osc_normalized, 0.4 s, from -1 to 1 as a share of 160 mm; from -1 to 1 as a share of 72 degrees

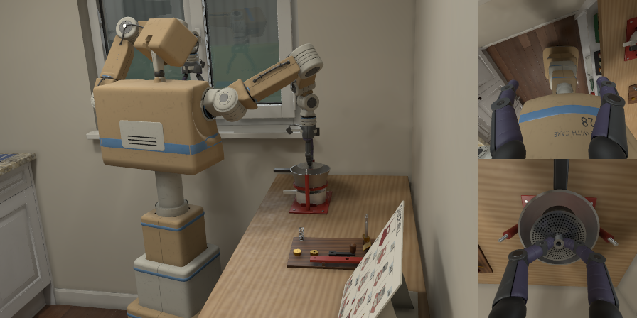R 327 -443 173, -1 0 -100, 97 24 -1, 10, tips 0 -12 145, 0 15 146. L 281 38 422, 0 0 -100, 0 -100 0, 126, tips 0 75 146, 0 -74 147. Base. Camera -1490 -1182 783, 83 48 -29, 48 -87 -7

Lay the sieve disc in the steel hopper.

[-0.001, 0.003, -0.013, 0.000, 0.000, 0.000, 1.00, 0.000, 0.000, 0.000, 0.000, 0.000, 0.000, -0.003, 0.000, 0.001, 0.000, 0.000, 0.000, -1.00, 0.000, 0.000, 0.000, 0.000, 0.000, 0.000, 0.000, 0.000, 0.000]
